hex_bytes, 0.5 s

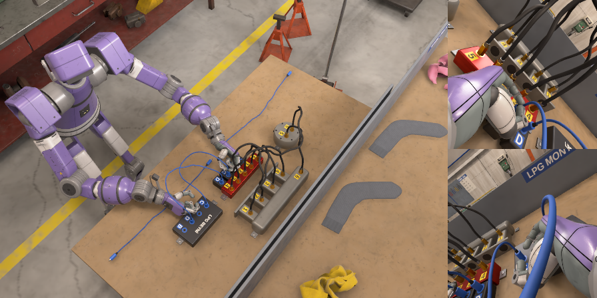R -148 1565 776, 82 41 41, 45 0 -89, 13, tips 17 27 106, 18 67 107, 6 44 74, -10 40 66. L -23 1568 904, -15 29 -95, -96 -26 7, 0, tips 15 -39 106, 19 -53 108, 7 -45 62, -10 -43 56. Base. Camera 1639, -2 84 55, 100 3 0

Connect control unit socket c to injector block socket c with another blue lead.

800800800800800800DD98008008008008008008008008008008008007E77F881C800800800FFF800800800800800800800800800800800800800800800
